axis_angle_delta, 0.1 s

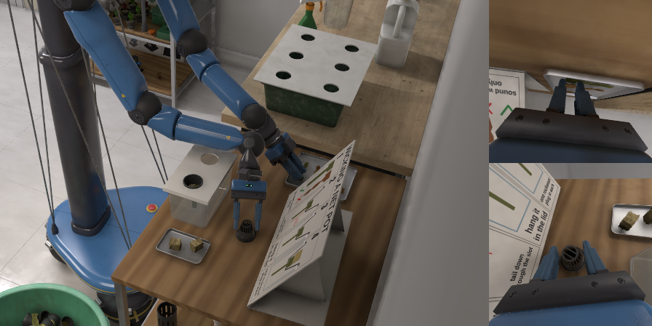R 617 -377 42, 20 -72 -66, -96 -27 0, 47. L 701 -97 24, 72 -10 -69, 14 99 0, 20. Base. Camera 863 -1458 1249, -18 73 -66, 95 29 6

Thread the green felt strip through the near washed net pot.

right position: 0.1 0.0 0.0; gripper: 4.4
left position: 0.0 0.1 -0.2; rotation: 0.51 0.85 0.09 0.4; gripper: 1.0
base: 0.0 0.0 0.0
